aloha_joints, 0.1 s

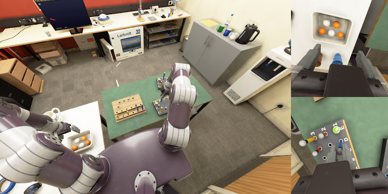R joints 33 51 34 66 20 37 -128, 443 -382 902, 3 22 -97, 98 -19 -2, 17. L joints 33 35 18 109 0 19 -33, 360 383 991, 0 0 -100, 0 -100 0, 94. Torso joints 837. Base. Camera 8 -27 1700, 51 -21 -83, -38 -92 0
[0.577, 0.603, 0.312, 1.900, 0.001, 0.327, -0.577, 1.00, 0.575, 0.889, 0.593, 1.148, 0.347, 0.638, -2.242, 0.18, 0.837, 0.000, 0.000, 0.000]

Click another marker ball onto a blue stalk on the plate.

[0.577, 0.603, 0.312, 1.900, 0.001, 0.327, -0.577, 1.00, 0.574, 0.890, 0.594, 1.148, 0.347, 0.638, -2.241, 0.34, 0.837, 0.000, 0.000, 0.000]
